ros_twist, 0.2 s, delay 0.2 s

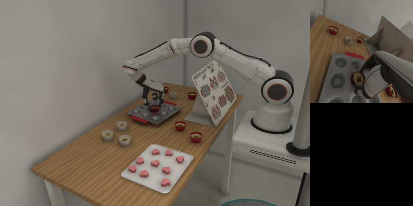R 700 -50 928, 0 0 -100, -60 -80 0, 33, tips 21 28 176, 21 103 178, 9 62 94, -15 59 84, -31 58 76. Base. Camera -13 1084 1558, 48 -77 -42, -86 -51 -4

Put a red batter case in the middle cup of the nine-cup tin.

twist: {linear: {x: 0.000, y: 0.002, z: -0.010}, angular: {x: 0.00, y: 0.00, z: 0.00}}
gripper: {position: 0.018}
thumb: {thumb_x: 0.000, thumb_y: 0.000, thumb_z: 0.000}
index: {index_x: 0.000, index_y: 0.000, index_z: 0.000}
middle: {middle_x: 0.000, middle_y: 0.000, middle_z: 0.000}
ring: {ring_x: 0.000, ring_y: 0.000, ring_z: 0.000}
little: {little_x: 0.000, little_y: 0.000, little_z: 0.000}
cmd_vel: {linear: {x: 0.000, y: 0.000}, angular: {z: 0.00}}
